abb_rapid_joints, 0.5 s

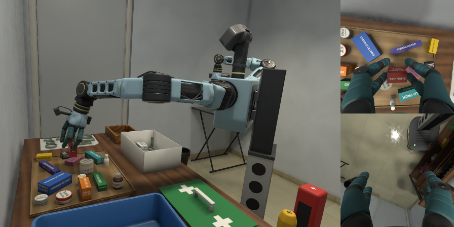R joints 45 133 -22 127 -49 94 103, 263 -393 328, 0 0 -100, 0 100 0, 112, tips 19 -66 131, 19 66 131, -19 66 131, -19 -66 131. L joints 103 65 -113 72 -97 69 -18, 563 529 134, 24 23 -94, 88 -45 11, 29, tips 19 23 131, 19 -22 131, -19 -28 132, -19 28 132. Torso joints 655. Base. Camera -146 1064 439, 44 -88 -19, -88 -47 8
T_ROB_R: MoveAbsJ [44.6,133.0,-22.3,126.9,-48.5,94.1,103.4], vmax, fine, tool0;
T_ROB_R: g_MoveTo 111.7;
T_ROB_R: Set_thumb [18.6,-65.8,131.2];
T_ROB_R: Set_index [18.6,65.7,131.2];
T_ROB_R: Set_middle [-18.6,65.7,131.2];
T_ROB_R: Set_ring [-18.6,-65.7,131.2];
T_ROB_L: MoveAbsJ [103.1,65.4,-112.7,71.8,-96.8,69.2,-17.5], vmax, fine, tool0;
T_ROB_L: g_MoveTo 28.7;
T_ROB_L: Set_thumb [18.6,22.8,130.8];
T_ROB_L: Set_index [18.6,-22.1,130.8];
T_ROB_L: Set_middle [-18.6,-28.2,132.4];
T_ROB_L: Set_ring [-18.6,27.7,132.4];
Set_torso [654.6];
Set_base [0.0,0.0,0.0];

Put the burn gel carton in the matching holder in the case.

T_ROB_R: MoveAbsJ [44.5,133.0,-22.1,126.8,-48.5,94.2,103.4], vmax, fine, tool0;
T_ROB_L: MoveAbsJ [111.8,67.8,-110.5,102.4,-101.0,81.5,7.1], vmax, fine, tool0;
T_ROB_L: g_MoveTo 29.3;
T_ROB_L: Set_thumb [18.6,23.0,130.9];
T_ROB_L: Set_index [18.6,-22.3,131.2];
T_ROB_L: Set_middle [-18.6,-11.9,128.5];
T_ROB_L: Set_ring [-18.6,12.7,128.4];
Set_torso [653.8];
